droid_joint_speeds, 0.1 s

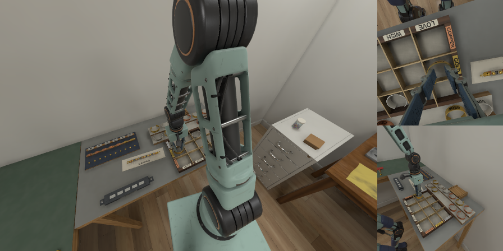R joints -7 23 4 132 -5 25 5, 376 69 57, 0 0 -100, -18 98 0, 34. Torso joints 399. Camera -5 114 683, 64 -17 -75, -26 -96 0

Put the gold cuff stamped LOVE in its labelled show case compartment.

[-0.05, 0.20, -0.04, 0.01, -0.03, -0.21, 0.05, 0.75, -0.001]
